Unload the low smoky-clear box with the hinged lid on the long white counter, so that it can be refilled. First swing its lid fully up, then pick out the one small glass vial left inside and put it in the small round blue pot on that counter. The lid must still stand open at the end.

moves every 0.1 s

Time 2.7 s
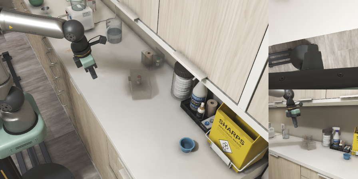C544 R462691461524597506539496408000e357628462

R507534536504505488500
R506533537504506488500
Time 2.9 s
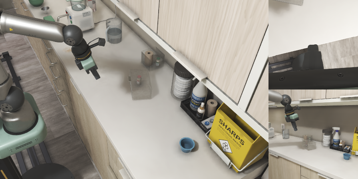C544 R463696467531595507537495407000e354628462

R507533537504506488500
R507534536504505488500
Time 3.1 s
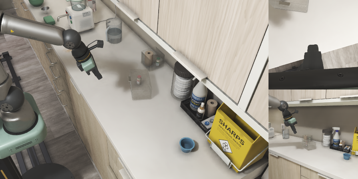C544 R465706477542590509531495405000e353628463

R507534535504505488500
R507532534504506488500
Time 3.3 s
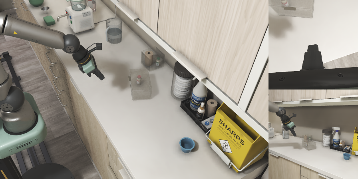C544 R466713485550586510527495404000e354628463

R507526528503505490500
R507520520502503493500
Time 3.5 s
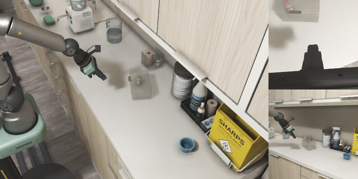C544 R467719492557581509522496403000e357628465

R507517516502503494500
R507516516502503494500
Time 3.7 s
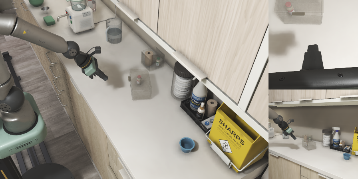C544 R469723495561579509520496402000e361628467

R506514513502502495500
R505511509502501497500
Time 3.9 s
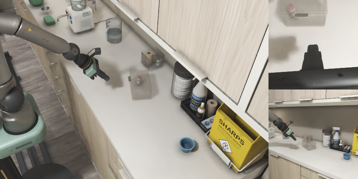C544 R470726498564576509518497402000e364628469

R505509507501501498500
R506509507501502497500
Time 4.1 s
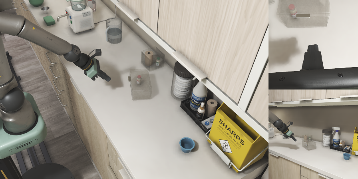C544 R471728500566575509517497402000e367628469

R506510507
R506508508501501497500
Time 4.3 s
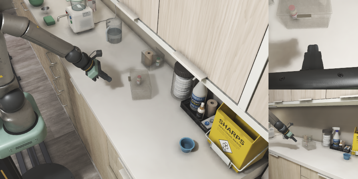C544 R472730501567574509516497401000e372628466

R506507508501501496500
R508508508501501496500
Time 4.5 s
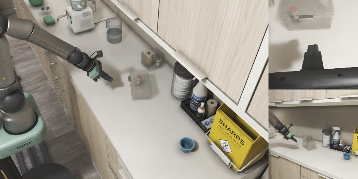C544 R474732503569572509515498401000e377629462

R517515509502502495500
R526521511503503493500e569522469
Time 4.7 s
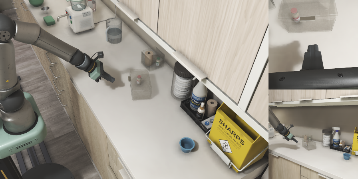C544 R476734504571570509514498401000e388631455

R525518509502503494500e556522481
R516510505501502496500
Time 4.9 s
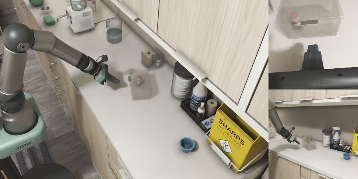C544 R483740507575565508511500401000e402636451

R507504500
R503502500
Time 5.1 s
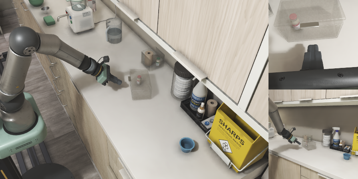C544 R485741507576564508510500401000e405638450

hold
hold
